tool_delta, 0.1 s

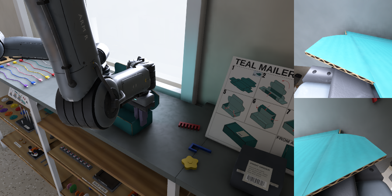R -31 524 700, 1 100 0, 74 -1 -67, 12. L -187 518 842, 1 100 1, 74 0 -67, 10. Base. Camera 565, -1 52 86, 100 2 0

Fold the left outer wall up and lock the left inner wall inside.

R496500507500499500493 L496499512500499500498
